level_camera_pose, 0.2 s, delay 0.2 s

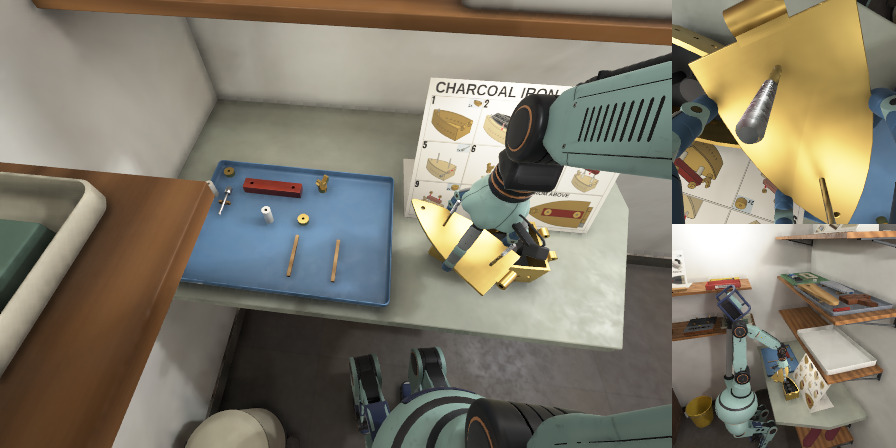R 248 472 260, 4 100 3, -98 3 20, 122, tips 0 -66 149, 68 39 145, -55 32 151. Base. Head -7 59. Camera 597, 0 86 52, 100 0 0
R562618315504600503402503520122t500500500i500500500m500500500 B500500500 E500500

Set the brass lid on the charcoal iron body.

R573618315503600504402504482107t503512501i457472501m519506500
